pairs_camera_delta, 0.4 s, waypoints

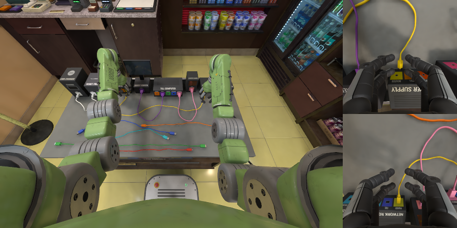R 222 -92 772, 0 54 84, -100 4 -3, 21, tips 18 -18 147, 18 19 147, -18 19 147, -18 -18 147. L -312 -139 816, 0 55 84, -100 -4 2, 21, tips 19 19 146, 18 -19 146, -18 -19 146, -18 19 146. Base. Head 0 58. Camera 675, 0 -53 -85

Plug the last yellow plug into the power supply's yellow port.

R: position x=+0 y=+0 z=+0 rotation rx=+0.0 ry=+0.1 rz=+0.0 thumb thumb_x=+0 thumb_y=+0 thumb_z=+0 index index_x=+0 index_y=+0 index_z=+0 middle middle_x=+0 middle_y=+1 middle_z=+0 ring ring_x=+0 ring_y=+0 ring_z=+0 | L: position x=+3 y=+2 z=+3 rotation rx=-0.1 ry=-6.4 rz=+4.4 grip=-8 thumb thumb_x=+0 thumb_y=-4 thumb_z=+0 index index_x=+0 index_y=+4 index_z=+0 middle middle_x=+0 middle_y=+5 middle_z=+0 ring ring_x=+0 ring_y=-4 ring_z=+0 | base forward=+0 left=+0 turn_left=+0.0 | head pan=-0.2 tilt=-0.1
